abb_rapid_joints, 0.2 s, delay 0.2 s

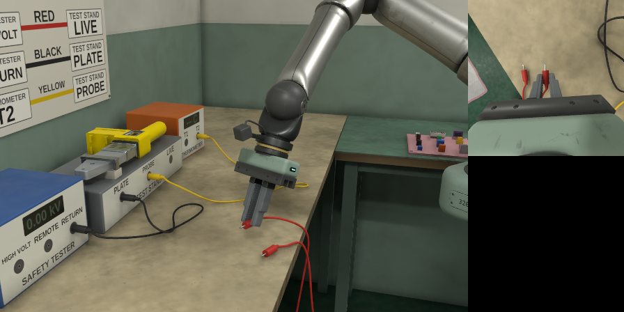R joints -100 -59 -116 119 -79 31 16, 504 -204 50, 39 10 -91, 26 -97 0, 13. Torso joints 481. Base. Camera 976 500 439, -50 -81 -30, -85 52 0
MoveAbsJ [-99.8,-58.9,-116.1,119.1,-79.2,31.3,16.5], vmax, fine, tool0;
g_MoveTo 12.7;
Set_torso [481.2];
Set_base [0.0,0.0,0.0];

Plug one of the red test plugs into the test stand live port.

MoveAbsJ [-92.3,-55.3,-117.8,114.3,-76.7,31.7,23.5], vmax, fine, tool0;
g_MoveTo 0.0;
